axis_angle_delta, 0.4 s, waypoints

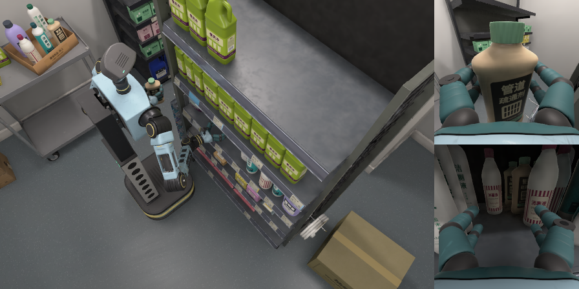R 412 -267 96, 99 -14 0, -14 -99 0, 89, tips 18 -53 131, 19 53 131, -19 52 131, -19 -53 131. L 264 197 136, 72 70 0, 70 -72 0, 79, tips 19 48 131, 19 -47 131, -19 -47 131, -19 47 131. Base. Camera -176 -1018 1655, 28 39 -88, 77 -63 -3

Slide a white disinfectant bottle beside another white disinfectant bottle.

right position: 1.9 -8.1 0.0; rotation: 0.01 0.00 -1.00 11.6; gripper: 9.0; thumb: 0.0 0.0 0.0; index: 0.0 0.0 0.0; middle: 0.0 0.0 -0.1; ring: 0.0 -0.1 0.0
left position: 0.0 0.0 0.1; gripper: 6.4; thumb: 0.0 -2.7 -0.3; index: -0.1 3.9 -0.6; middle: -0.1 3.9 -0.5; ring: -0.1 -3.7 -0.6
base: 0.0 0.0 0.0
